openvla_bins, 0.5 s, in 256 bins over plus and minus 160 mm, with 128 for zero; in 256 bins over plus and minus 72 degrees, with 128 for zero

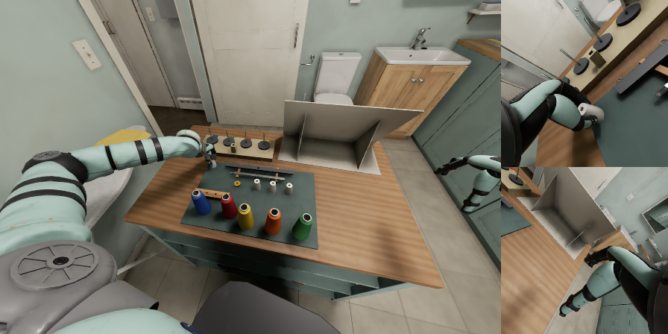R 440 47 363, 5 66 75, 21 -74 64, 81, tips 13 -10 103, 18 89 104, 3 90 105. L -168 -27 727, 5 67 74, -14 74 -66, 19, tips 13 -24 104, 17 -56 105, 3 -55 105. Base. Camera 556, -5 -66 -75

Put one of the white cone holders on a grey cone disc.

128 128 128 128 128 128 255 128 128 128 128 128 128 128 128 128 136 78 106 128 128 128 12 128 126 128 128 128 128 128 128 128 128 128 128
